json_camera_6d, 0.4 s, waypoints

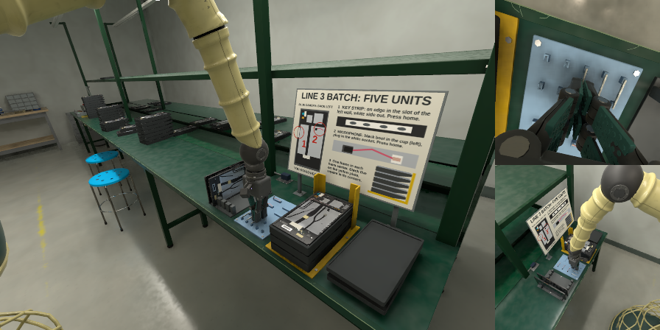R 41 168 787, 9 91 41, -66 -25 71, 1. Camera 503, -9 -91 -41
{"arm": {"position": [0.041, 0.168, 0.787], "rotation": [-0.744, 0.335, -0.578, -0.662, -0.250, 0.707], "gripper": 0.001}}

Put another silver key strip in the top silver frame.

{"arm": {"position": [0.067, 0.134, 0.767], "rotation": [-0.743, 0.343, -0.574, -0.661, -0.242, 0.710], "gripper": 0.000}}
